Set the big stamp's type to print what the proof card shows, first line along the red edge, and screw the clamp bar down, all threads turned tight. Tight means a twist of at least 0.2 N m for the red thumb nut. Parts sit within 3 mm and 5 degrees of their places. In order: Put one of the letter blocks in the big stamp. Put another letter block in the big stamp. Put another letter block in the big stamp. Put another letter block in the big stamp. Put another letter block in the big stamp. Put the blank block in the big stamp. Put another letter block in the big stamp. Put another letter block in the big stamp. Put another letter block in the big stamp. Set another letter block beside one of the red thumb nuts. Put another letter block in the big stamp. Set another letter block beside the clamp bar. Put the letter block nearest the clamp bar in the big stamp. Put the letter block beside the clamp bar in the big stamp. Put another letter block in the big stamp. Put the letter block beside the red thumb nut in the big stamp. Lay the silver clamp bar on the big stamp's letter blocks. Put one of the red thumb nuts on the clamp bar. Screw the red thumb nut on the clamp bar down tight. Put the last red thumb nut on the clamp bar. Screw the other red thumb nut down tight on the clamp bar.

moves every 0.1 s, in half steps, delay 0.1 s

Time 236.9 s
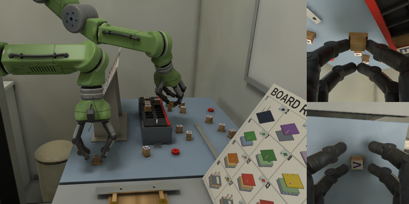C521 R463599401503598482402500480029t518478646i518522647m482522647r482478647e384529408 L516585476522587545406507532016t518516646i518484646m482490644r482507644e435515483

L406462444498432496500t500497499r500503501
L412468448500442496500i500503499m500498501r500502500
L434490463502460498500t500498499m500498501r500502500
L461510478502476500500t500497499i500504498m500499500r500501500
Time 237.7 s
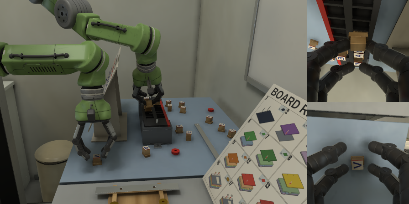C521 R463599401503598482402500480029t518478646i518522647m482522647r482478647e384529408 L497581464503586550401510488016t518516647i518484646m482489645r482509645e433511476

R498500502 L496500504t500496499i500506499m500499501r500501501
R498510504498498498500 L496512504502500500500t500497499i500504499m500497501
R498522504 L498524504504498500500t500498499m500496501r500503501
R498524504 L498526502i500503499r500503501
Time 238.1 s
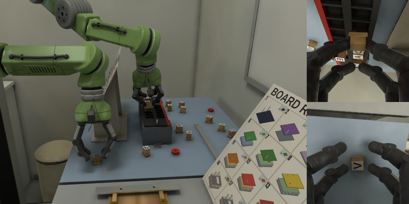C521 R463601402504598481402500479029t518478646i518522647m482522647r482478647e384530408 L497584464503586551401510488017t518516647i518483647m482488645r482509645e434511476

R500518502 L500518502
R500508502 L498512502
L498504502t500497499i500505499m500501500r500499500
L494502502t500496499i500506498m500502500r500498499
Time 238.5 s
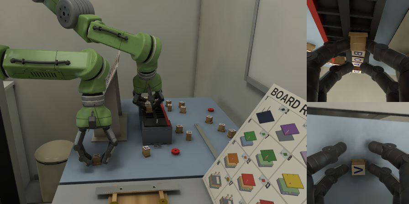C521 R463604402504598481402500479029t518478646i518522647m482522647r482478647e384530408 L497587464502586552401510487017t518516647i518483647m482486646r482511646e435511475

L492502502
L498506502500500504500
L504508502500500510500t500497499i500504499m500499500r500501500
Lt500498499i500504499m500498500r500502501
